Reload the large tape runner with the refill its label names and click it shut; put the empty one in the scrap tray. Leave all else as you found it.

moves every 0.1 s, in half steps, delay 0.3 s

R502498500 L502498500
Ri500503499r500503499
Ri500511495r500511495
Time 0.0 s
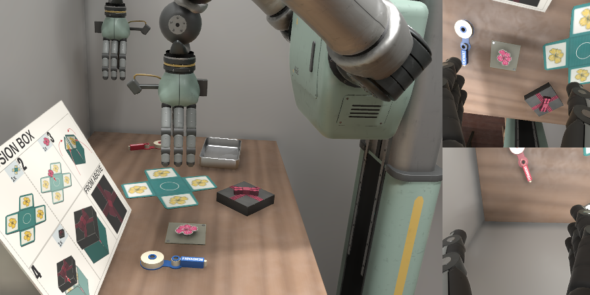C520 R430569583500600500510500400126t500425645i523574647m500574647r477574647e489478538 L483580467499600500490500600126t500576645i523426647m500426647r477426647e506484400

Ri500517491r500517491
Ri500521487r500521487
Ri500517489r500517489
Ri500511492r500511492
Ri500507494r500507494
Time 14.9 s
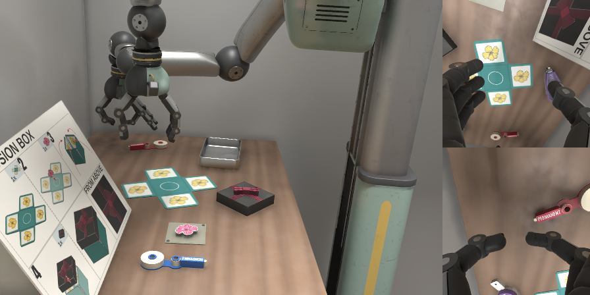C520 R432608574493600501599507510022t500479629i523603629m500518631r477603629e513559577 L465582489500600500402500480081t500551645i523451647m500451647r477451647e457472428

R501498486500498500500 B504501492
R504498488500498500500 B502500494
hold
hold
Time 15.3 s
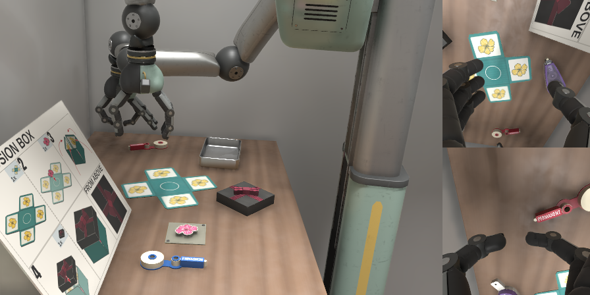C520 R432608574493600501599507509022t500479629i523603629m500518631r477603629e513559578 L461582494500600500401500485081t500551645i523451647m500451647r477451647e451472432

hold
hold
R500498498
hold
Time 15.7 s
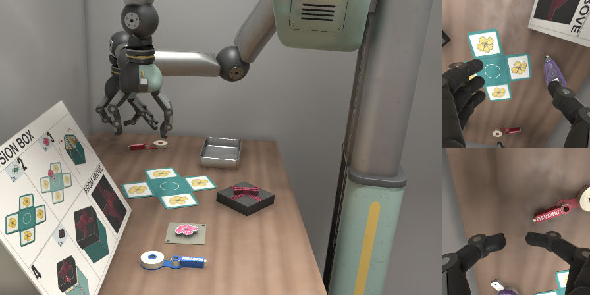C520 R433608574493600501599507509022t500479629i523603629m500518631r477603629e513559578 L460582496500600500401500486081t500551645i523451647m500451647r477451647e450472434

hold
hold
L490504506500494500500
L474512513500488500500
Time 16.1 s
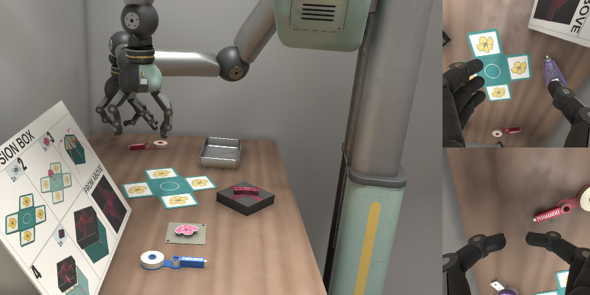C520 R432608574493600501599507509022t500479629i523603629m500518631r477603629e513559578 L460582496500600500401500486081t500551645i523451647m500451647r477451647e450472434

L451524524500480500500
L431534535500472500500
L416542543500464502500
L410546545500460502500
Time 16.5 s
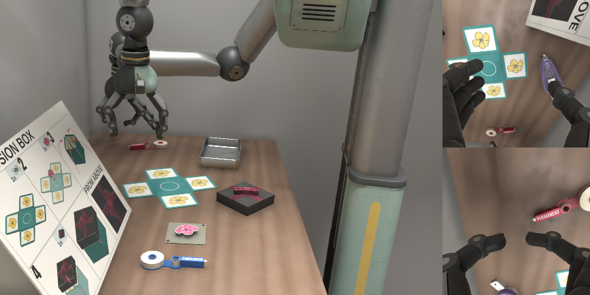C520 R433608574493600501599507509022t500479629i523603629m500518631r477603629e513559578 L456584497500600500402500480081t500551645i523451647m500451647r477451647e450473435

L416542543500462502500e500540556
L425536539500468502500e502534558
L445526530500476502500
L467516517500484502500
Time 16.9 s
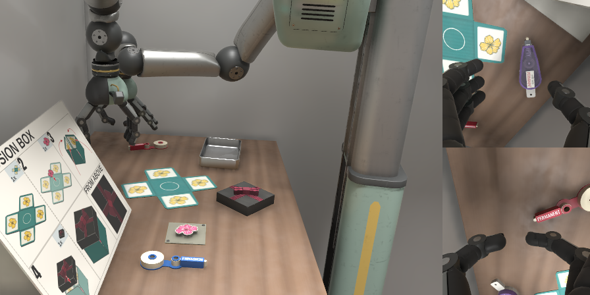C520 R432608574493600501599507509022t500479629i523603629m500518631r477603629e513559578 L438594506501600500411501454081t500551645i523451647m500451647r477451647e448481443

L486506505500492502500
hold
L500498498
hold
